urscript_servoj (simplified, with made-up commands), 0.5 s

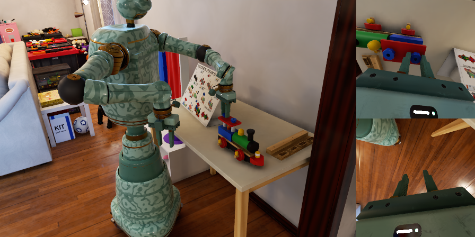R joints 68 86 -80 129 -130 93 113, 322 -372 181, 0 1 -100, 99 -11 0, 39. L joints 81 3 -88 68 108 -103 -45, 505 -18 159, 0 0 -100, -62 78 0, 25. Torso joints 374. Base. Camera 657 -1221 711, -28 86 -43, 96 28 -6
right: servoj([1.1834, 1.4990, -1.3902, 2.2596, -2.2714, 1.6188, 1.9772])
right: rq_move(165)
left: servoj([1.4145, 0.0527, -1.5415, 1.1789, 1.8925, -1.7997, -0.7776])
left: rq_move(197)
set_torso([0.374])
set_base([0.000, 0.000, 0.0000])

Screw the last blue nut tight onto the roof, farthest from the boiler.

right: servoj([1.1863, 1.5011, -1.3878, 2.2619, -2.2698, 1.6228, 1.9752])
left: servoj([1.3581, 0.0460, -1.4473, 1.1720, 1.8554, -1.8868, -1.8346])
left: rq_move(255)
set_torso([0.372])
